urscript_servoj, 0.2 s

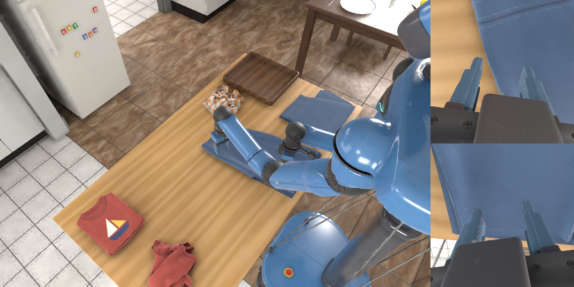R joints -37 -7 119 0 -112 18, 323 -33 70, 0 1 -100, 32 -95 -1, 50. L joints -16 29 71 0 -100 -3, 590 69 70, 1 0 -100, -33 -95 0, 50. Torso joints 727. Base. Camera 74 711 1213, 39 -45 -80, -77 -63 -2
servoj([-0.6416, -0.1155, 2.0802, 0.0044, -1.9581, 0.3148]) # right
rq_move(119) # right
servoj([-0.2819, 0.5114, 1.2423, -0.0026, -1.7450, -0.0516]) # left
rq_move(120) # left
set_torso([0.727])
set_base([0.000, 0.000, 0.0000])

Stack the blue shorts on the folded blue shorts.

servoj([-0.5352, -0.1209, 2.1065, 0.0007, -1.9832, 0.0627]) # right
rq_move(109) # right
servoj([-0.2894, 0.4795, 1.3166, -0.0012, -1.7879, -0.1880]) # left
rq_move(111) # left
set_base([0.000, 0.000, -0.0002])
